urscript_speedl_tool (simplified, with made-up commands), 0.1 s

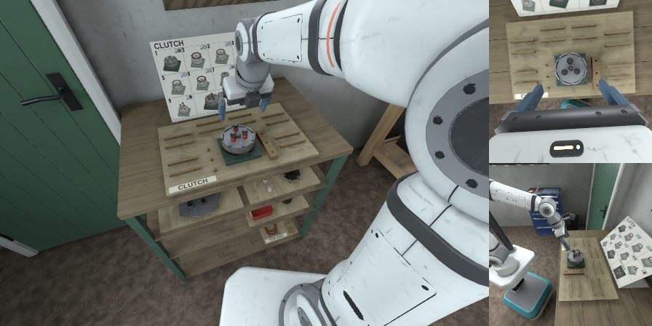R -4 353 498, -13 93 35, 94 0 34, 110. Camera 569, 0 76 66, 100 0 0

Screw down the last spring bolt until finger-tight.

halt
